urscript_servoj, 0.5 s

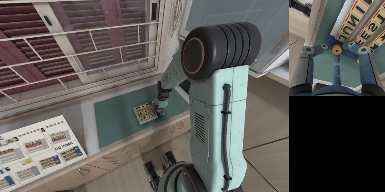R joints 12 19 121 5 30 -15, 372 -84 59, 0 0 -100, 100 -2 0, 35, tips 0 -26 146, 22 13 147, -22 13 146. Torso joints 188. Base. Camera 49 179 685, 60 -26 -75, -40 -92 0
servoj([0.2114, 0.3251, 2.1195, 0.0876, 0.5179, -0.2669])
rq_move(192)
set_thumb([0.000, -0.026, 0.146])
set_index([0.022, 0.013, 0.147])
set_middle([-0.022, 0.013, 0.146])
set_torso([0.188])
set_base([0.000, 0.000, 0.0000])

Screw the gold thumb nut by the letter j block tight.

servoj([0.2104, 0.3229, 2.1229, 0.0847, 0.5116, -1.4434])
set_middle([-0.022, 0.012, 0.146])
